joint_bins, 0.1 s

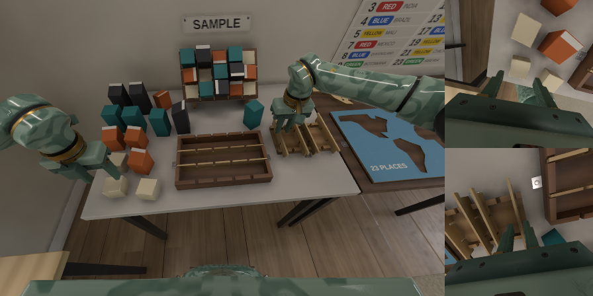R joints 90 35 -93 80 -126 95 13, 570 -210 67, 0 0 -100, -8 100 0, 21. L joints 90 74 -94 130 -131 98 -146, 378 316 100, 0 1 -100, 14 -99 -1, 62. Torso joints 265. Base. Camera 169 0 529, 57 0 -82, -1 -100 0

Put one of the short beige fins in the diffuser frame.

124 127 128 125 127 124 129 49 128 128 128 128 128 128 128 143 128 128 128 128
